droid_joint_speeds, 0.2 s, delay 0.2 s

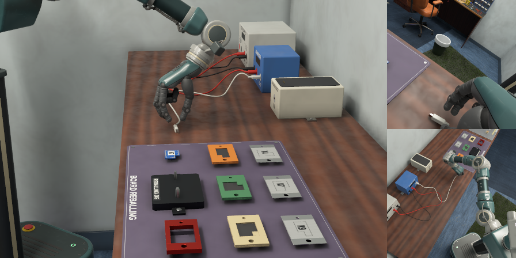R joints 59 119 -107 68 -73 93 -9, -67 -685 36, -14 -9 -99, -68 73 3, 20, tips 15 29 124, 24 64 125, 6 65 125, -10 41 66, -21 39 59. Torso joints 676. Base. Camera -1244 -1471 536, 79 49 -35, 53 -85 0

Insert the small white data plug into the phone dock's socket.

[0.04, -0.08, -0.13, -0.09, 0.05, -0.07, -0.04, 0.79, 0.000, 0.000, 0.000, 0.000, 0.000, 0.000, 0.000, 0.000, 0.000, 0.000, 0.000, 0.000, 0.000, 0.000, 0.000, 0.000, 0.000, 0.000, 0.00]
